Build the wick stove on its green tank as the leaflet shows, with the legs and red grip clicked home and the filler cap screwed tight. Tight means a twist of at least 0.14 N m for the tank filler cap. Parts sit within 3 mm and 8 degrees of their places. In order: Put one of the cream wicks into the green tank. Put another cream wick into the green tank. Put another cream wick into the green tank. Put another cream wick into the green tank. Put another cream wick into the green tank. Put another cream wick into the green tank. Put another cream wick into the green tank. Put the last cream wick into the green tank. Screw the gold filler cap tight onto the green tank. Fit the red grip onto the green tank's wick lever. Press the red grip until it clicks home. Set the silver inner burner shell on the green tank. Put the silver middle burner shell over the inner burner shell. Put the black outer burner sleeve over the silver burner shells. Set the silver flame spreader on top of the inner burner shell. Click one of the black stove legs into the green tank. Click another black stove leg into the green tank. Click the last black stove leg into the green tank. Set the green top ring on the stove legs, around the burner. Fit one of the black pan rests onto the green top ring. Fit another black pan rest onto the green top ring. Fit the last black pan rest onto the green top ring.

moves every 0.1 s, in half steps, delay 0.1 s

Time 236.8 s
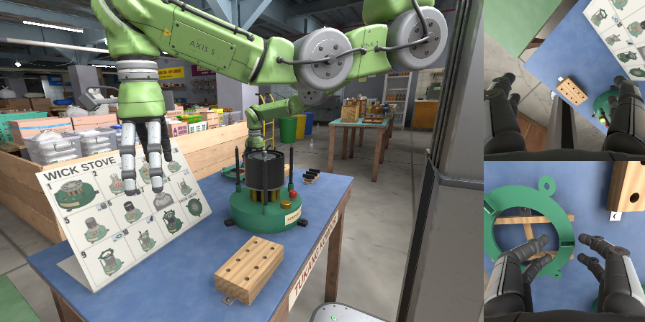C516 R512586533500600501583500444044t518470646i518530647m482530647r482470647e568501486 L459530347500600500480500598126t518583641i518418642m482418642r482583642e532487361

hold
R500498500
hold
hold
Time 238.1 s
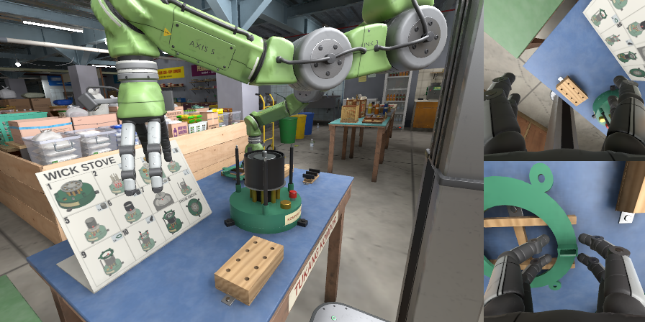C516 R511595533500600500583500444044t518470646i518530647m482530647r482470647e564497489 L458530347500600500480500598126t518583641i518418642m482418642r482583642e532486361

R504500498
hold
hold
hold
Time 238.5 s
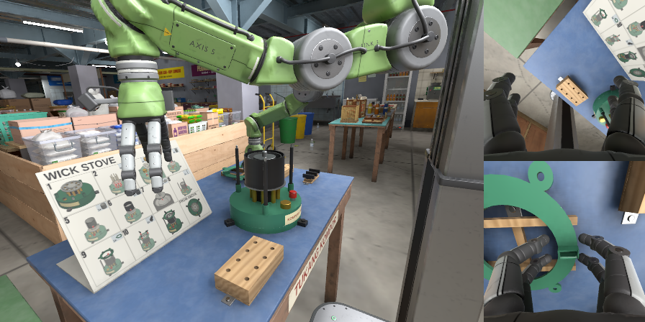C516 R511596533500600500583500444044t518470646i518530647m482530647r482470647e564497489 L459530347500600500480500598126t518583641i518418642m482418642r482583642e532486361

R504498495
R506496494500498500500
R506496494
R504496498
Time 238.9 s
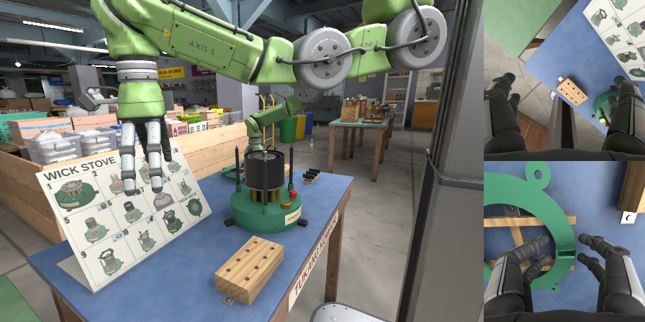C516 R511596532500600500583500445044t518470646i518530647m482530647r482470647e565498488 L458530347500600500480500598126t518583641i518418642m482418642r482583642e532486361

hold
hold
Rt500502500i500497500m500497500r500503500
Rt500505500i500495500m500495500r500505500
Ri500495500m500495500r500505500
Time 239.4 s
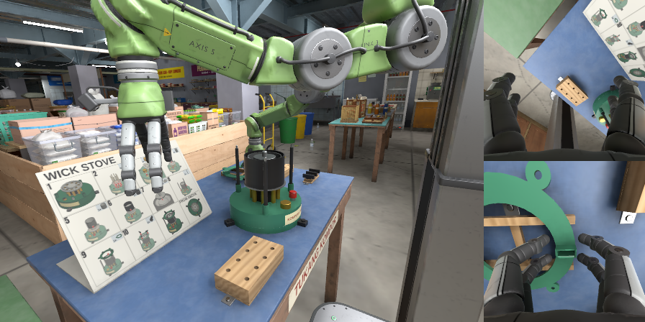C516 R512596532500600500583500445042t518471646i518529647m482529647r482471647e565498488 L458530347500600500480500598126t518583641i518418642m482418642r482583642e532486361

Rt500504500i500495500m500495500r500505500
Rt500504500i500495500m500495500r500505500
Rt500504500i500495500m500495500r500505500
Rt500504500i500495500m500495500r500505500
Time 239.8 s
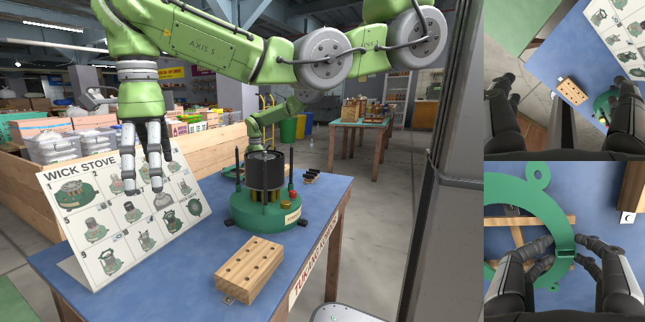C516 R512596532500600500583500445030t518477646i518523647m482522647r482477647e565498488 L459530347500600500480500598126t518583641i518418642m482418642r482583642e532486361

Rt500504500i500500499m500499500r500500499
Rt500505498i500492497m500492497r500508497
Rt500514495i500478492m500478491r500522492
Rt500522490i500467484m500466483r500533484
Rt500523489i500465483m500465482r500535483
R502496499i500466483
R502490499
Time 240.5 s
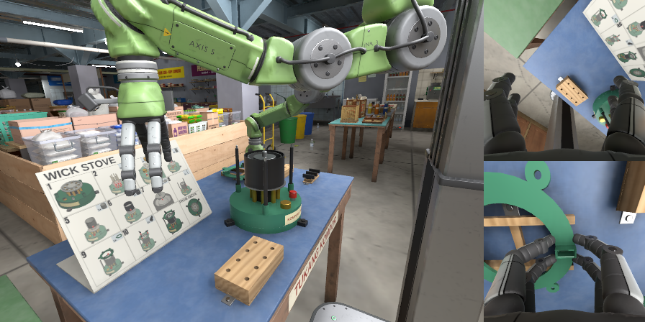C516 R512596532500600500583500445024t518480646i518520646m482520646r482480646e565499488 L458530347500600500480500598126t518583641i518418642m482418642r482583642e532486361

R502482499
R502476499
R502474499
R502480499
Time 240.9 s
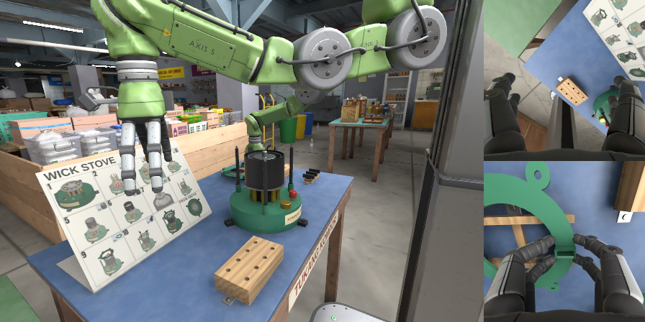C516 R512594532500600500583500445024t518480646i518520646m482519646r482480646e566499487 L458530347500600500480500598126t518583641i518418642m482418642r482583642e532486361

R502490499
hold
hold
R504468495
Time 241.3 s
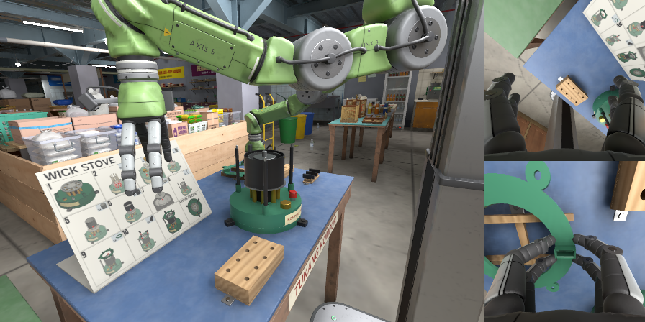C516 R512592532500600500583500445024t518480646i518519646m482519646r482479646e567499487 L459530347500600500480500598126t518583641i518418642m482418642r482583642e532486361

R506436485
R510410463i500468484m500467483
R516398437501500502500
R520398414501500502500e548520438
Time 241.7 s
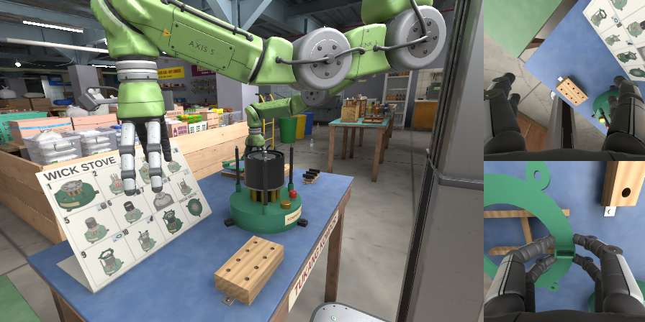C516 R512581529500600500583500445024t518480646i518519645m482519645r482479646e572502481 L458530347500600500480500598126t518583641i518418642m482418642r482583642e532486361

R521406400e546518438
R521418393e544508442 Le498500501
R522422390500500500500
R523428387
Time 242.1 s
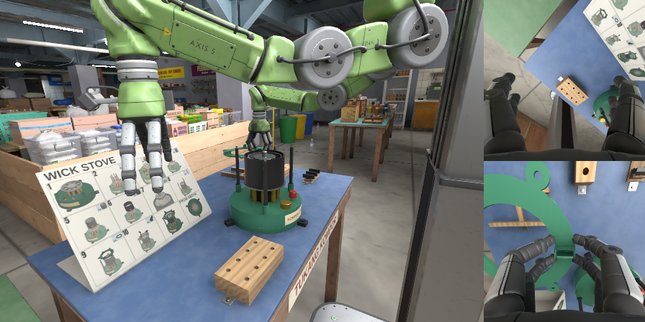C516 R516562510499600501583502445024t518479646i518519645m482519645r482479646e582505468 L459530347500600500480500598126t518583641i518418642m482418642r482583642e532486361

R525432382499500503500
R526434381
R525436379t501524489i500468485m500468484r500535482
R525440379
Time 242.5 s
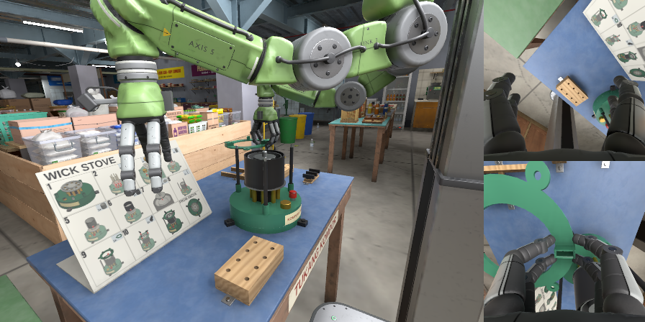C516 R521548486497600502583503445024t518479646i518519645m482519645r482479646e592504457 L458530347500600500480500598126t518583641i518418642m482418642r482583642e532486361

R526444377500500500500
R526446377
R527450374
R529458373499500503500
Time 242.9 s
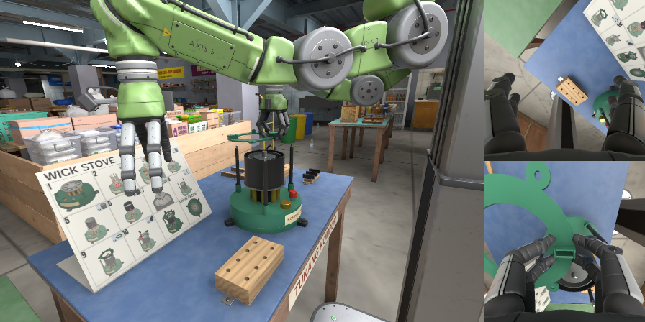C516 R526536461497600503583504445024t518480646i518519645m482519645r482479646e600500452 L458530347500600500480500598126t518583641i518418642m482418642r482583642e532486361

R529470373
R526494388
R521518409
R514536442
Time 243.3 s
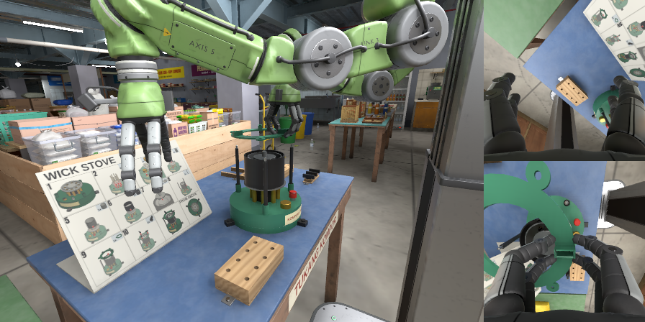C516 R531531436496600503583505445024t518480646i518519645m482519645r482479646e603498449 L459530347500600500480500598126t518583641i518418642m482418642r482583642e532486361

R508540473
R504528491
R505510497
R504502500t500510496m500470485
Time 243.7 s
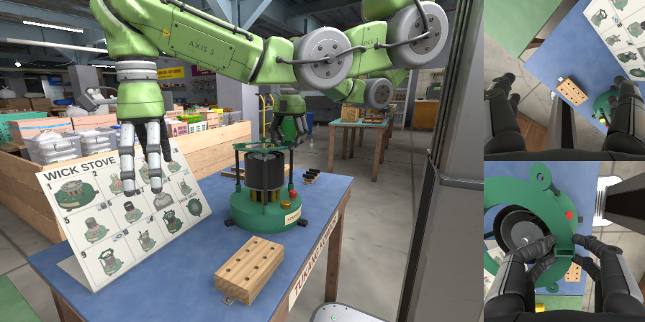C516 R532538428497600503583504444000t519493641i518508642m482515644r482482646e603504448 L458530347500600500480500598126t518583641i518418642m482418642r482583642e532486361

Ri500483491r500529485
Rt500512496i500480490m500479490r500521490
Rt500492506i500508506m500508506r500492506
Rt500494505i500505505m500505505r500495505
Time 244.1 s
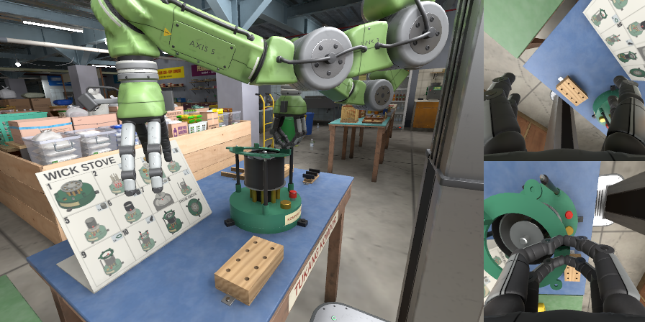C516 R533538428496600503583505445000t519494641i518504641m482505641r482495641e603504448 L459530347500600500480500598126t518583641i518418642m482418642r482583642e532486361

Rt500497504i500503504m500503504r500497504
Rt500502501i500499502m500498502r500501502
Rt500505500i500496500m500496500r500504500
R503498501498498501500t500497500i500505500m500505500r500496500
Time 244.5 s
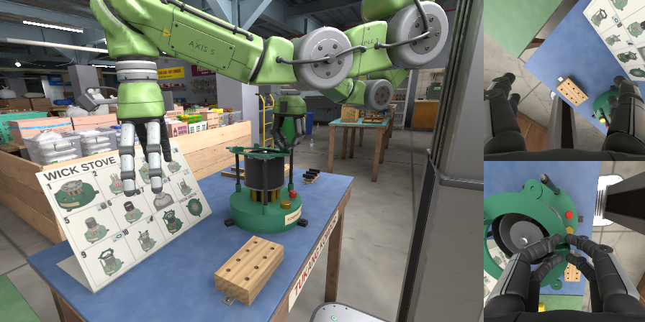C516 R532538428496600503583505445003t519489647i518508647m482509647r482490647e603504448 L458530347500600500480500598126t518583641i518418642m482418642r482583642e532486361

R500496504492492502500t500490500i500512500m500512500r500489500
R498496508485484506500t500484500i500518500m500517500r500483500e511502508
R496500509481480506500t500484500i500517500m500517500r500483500
R495504507482482505500e513502507
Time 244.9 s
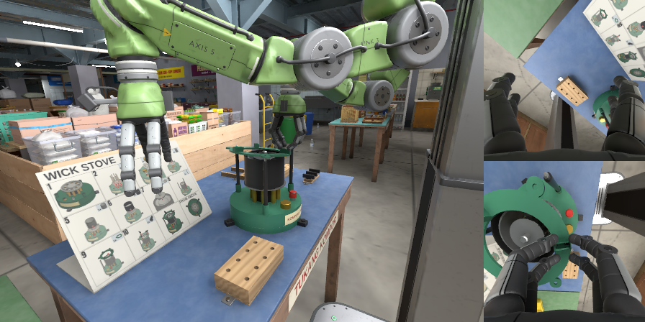C516 R532538428495600497586503449020t519481647i518517647m482518647r482482647e604505449 L458530347500600500480500598126t518583641i518418642m482418642r482583642e532486361

R497514504490490503500m500506500e508506502
R500522500496496502500e505508502
R501524497i500501500
R501520497
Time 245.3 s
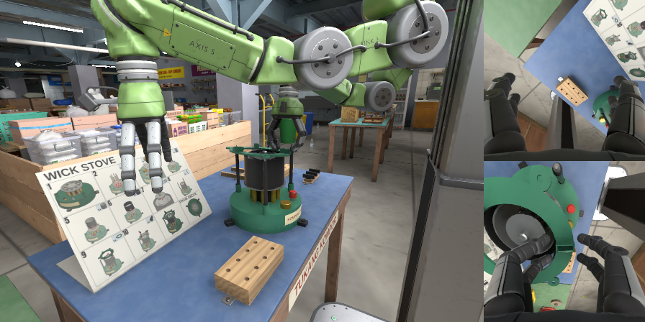C516 R531541429493599488590501457042t519471647i518528647m482529647r482471647e606506450 L458530347500600500480500598126t518583641i518418642m482418642r482583642e532486361

R502514499
R503508501
R503502501
hold
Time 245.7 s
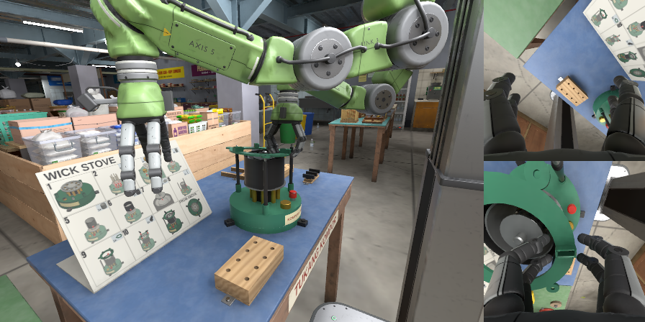C516 R530544429493599488590501457042t519471647i518529647m482529647r482471647e606508450 L458530347500600500480500598126t518583641i518418642m482418642r482583642e532486361

hold
Rt500504500i500497500m500496500r500503500
Rt500505500i500495500m500495500r500505500
Rt500505500i500495500m500495500
Rt500505500i500495500m500495500r500505500
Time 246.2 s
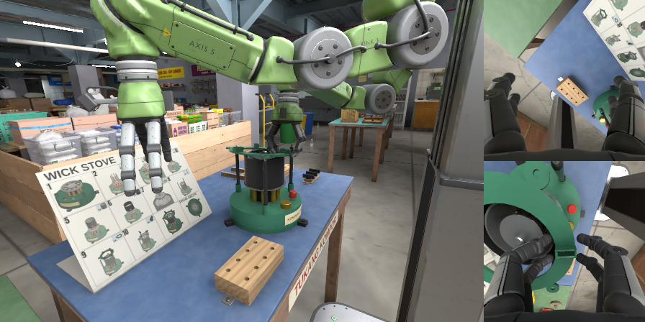C516 R530544428493599488590501457037t519474647i518526647m482526647r482473647e606508450 L458530347500600500480500598126t518583641i518418642m482418642r482583642e532486361

Rt500505500i500495500m500495500r500505500
Rt500505500i500495500m500495500r500505500
Rt500501500i500499500m500499500r500501500
Rt500510496i500485495m500485495r500514495
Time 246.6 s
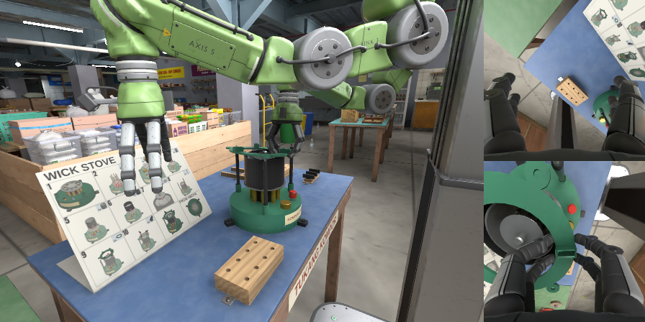C516 R530544428493599488590501457027t519479647i518521647m482521647r482478647e606508450 L458530347500600500480500598126t518583641i518418642m482418642r482583642e532486361

Rt500520491i500472487m500472487r500527488
Rt500526488i500465482m500465482r500535483
R503496501
R502488499509500500500t500524489r500533484
R502478499515502499500
R503470496518502495500
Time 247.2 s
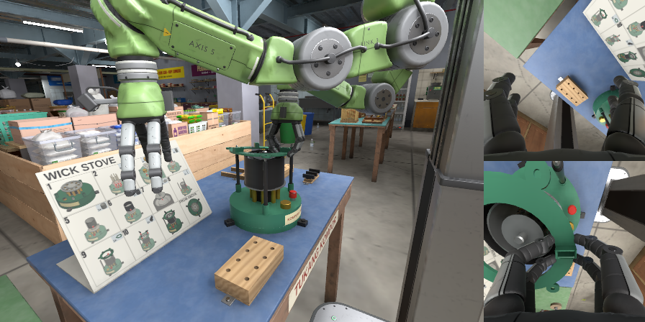C516 R530543428493599492590502457024t519480646i518520646m482519646r482480646e606507450 L458530347500600500480500598126t518583641i518418642m482418642r482583642e532486361

R503470496517504493500
R508478498512510496500e494470497 Le500502500
R513490500504516500500e510482501 Le500504500
R516498500501518502500e515492503 Le500504500
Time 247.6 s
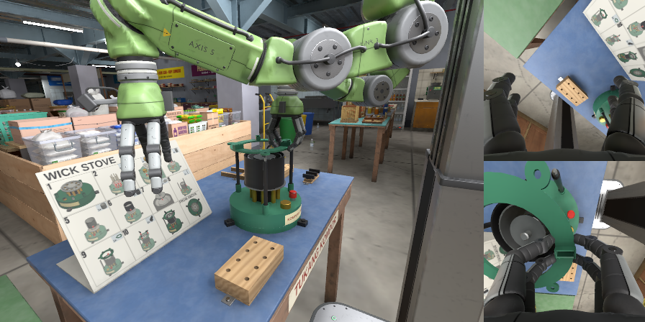C516 R531538428498600502588503452024t519480646i518520646m482519646r482479646e603501448 L458530347500600500480500598126t518583641i518418642m482418642r482583642e532486361

R512500501502514504500e511498503 Le500506500
R507500501501508502500
hold
R503498501
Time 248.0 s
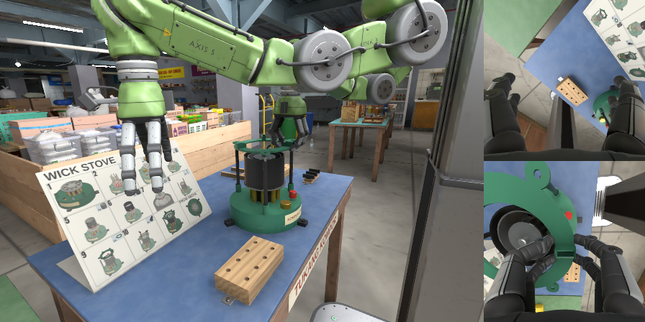C516 R533539428497600502583503445024t519480646i518520646m482519646r482479646e605500449 L459530347500600500480500598126t518583641i518418642m482418642r482583642e532487361

hold
R503498501502500504500
R502504499
R502508499502500504500
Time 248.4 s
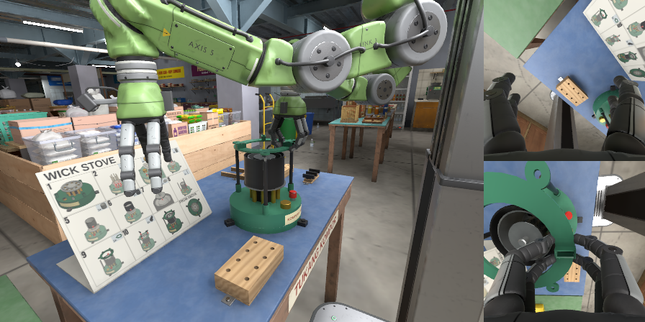C516 R533539428497600502583504445024t519480646i518520646m482519646r482479646e605500449 L458530347500600500480500598126t518583641i518418642m482418642r482583642e532487361

R502512499
R503514501
R503518501
R503516501e501520502
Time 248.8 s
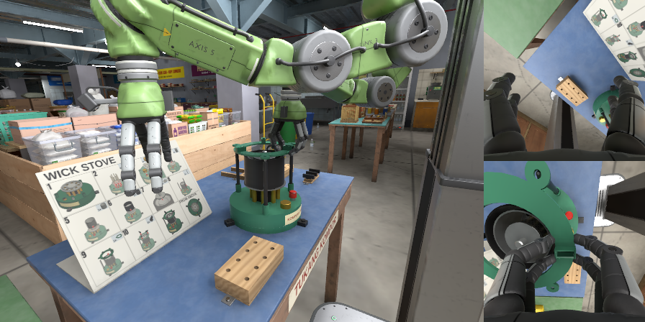C516 R533542428496600503583505445024t519480646i518520646m482519646r482479646e605502449 L458530347500600500480500598126t518583641i518418642m482418642r482583642e532487361

R503510501e500516500
Ri500467484m500468484r500534482e500508500
hold
hold
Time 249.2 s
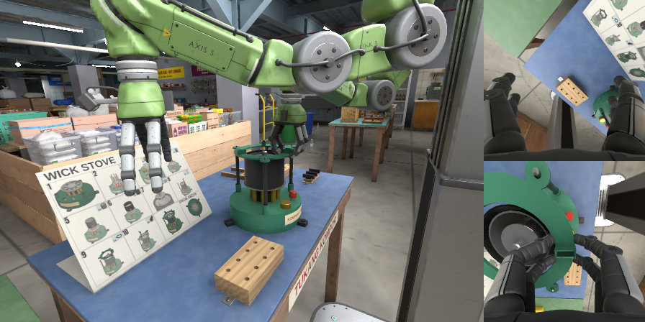C516 R533544428496600503583505445024t519480646i518520646m482519645r482479646e605505449 L458530347500600500480500598126t518583641i518418642m482418642r482583642e531488361

R503500501t500518493i500476490m500476490r500525489
Rt500505498i500493498m500493498r500508498
Rt500499500i500501500m500501500r500499500
Rt500499500i500501500m500501500r500499500
Rt500499500i500501500m500501500r500499500
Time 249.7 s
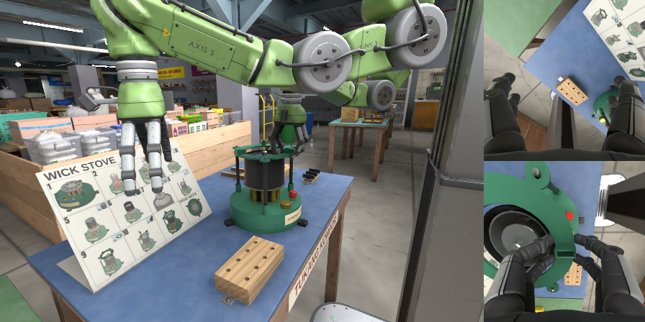C516 R533544428496600503583505445028t519478647i518522646m482521646r482477647e605505449 L458530347500600500480500598126t518583641i518418642m482418642r482583642e531488361

Rt500498500i500502500m500501500r500498500
Rt500494500i500506500m500506500r500494500
Rt500494500i500507500m500508500
Ri500505501m500506501
hold
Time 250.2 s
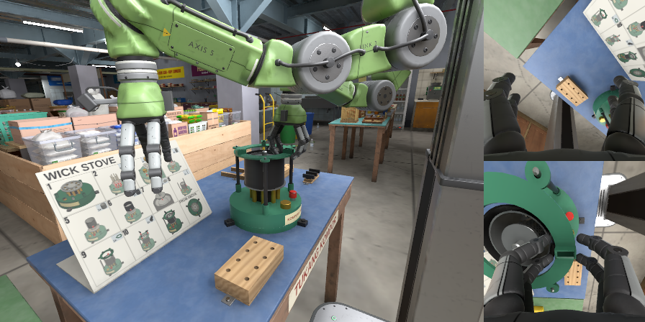C516 R533544428496600503583505445040t519472647i518528646m482528646r482472647e605505449 L458530347500600500480500598126t518583641i518418642m482418642r482583642e531488361

R503492501
R503470501
R504444503
R503424510500504500500
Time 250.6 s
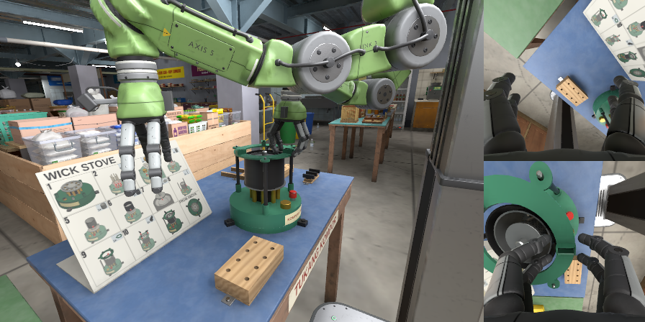C516 R532540428495600503583505445042t519471647i518529647m482529647r482471647e605504449 L458530347500600500480500598126t518583641i518418642m482418642r482583642e531488361

R503424523499510498500
R504444553499522498500
R503474585499536498500
R505504609499546498500e514496508
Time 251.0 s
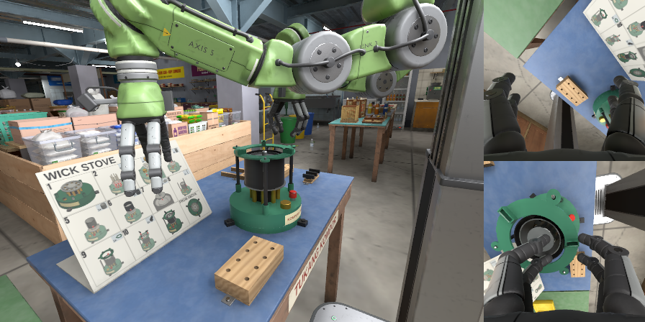C516 R533527436496600502577504436042t519471647i518529647m482529647r482471647e605494449 L458530347500600500480500598126t518583641i518418642m482418642r482583642e531488361

R506526620500552500500e513508507
R507540621500554500500e507518505
R508546619500552500500
R509552618502552499500e492526507 Le500498500
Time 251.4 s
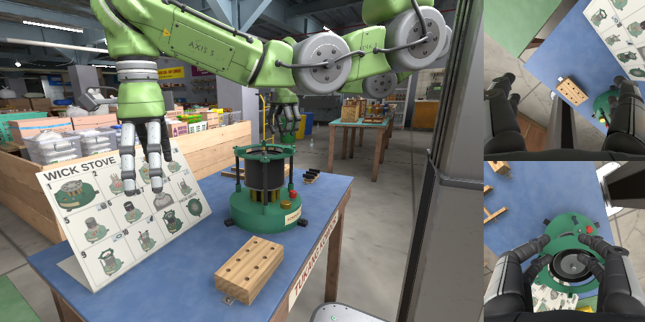C516 R533533460498600502548502413042t519471647i518529647m482529647r482471647e607495451 L458530347500600500480500598126t518583641i518418642m482418642r482583642e531488361

R511556617502552499500
R512558614500550500500
R512560614500550500500
R516562614503550501500
